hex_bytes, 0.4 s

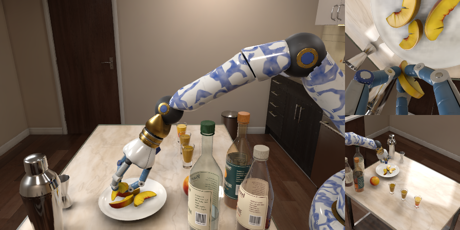R -148 407 589, -55 83 -11, 47 20 -86, 9, tips 0 -11 144, 12 6 145, -12 5 145. Camera 1444, 0 33 95, 100 1 0

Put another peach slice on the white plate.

80180C809800800800FFF800800800800800800800800800
